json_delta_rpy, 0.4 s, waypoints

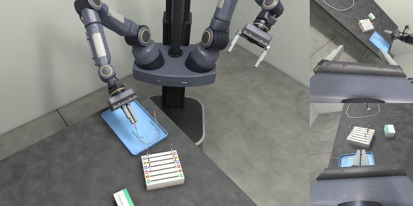R 598 -148 133, 65 56 -52, 65 -76 -1, 4. L 389 273 316, 64 -45 -63, -30 -89 34, 110. Camera 1297 12 991, -68 -7 -73, -9 100 -1

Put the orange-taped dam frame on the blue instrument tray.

{"right": {"position": {"x": -3.9, "y": -2.0, "z": -11.6}, "rotation": {"roll": 0.2, "pitch": -0.8, "yaw": 1.5}, "grip": 0.00}, "left": {"position": {"x": -0.8, "y": 0.2, "z": -0.1}, "rotation": {"roll": 0.0, "pitch": -0.1, "yaw": 0.1}}}
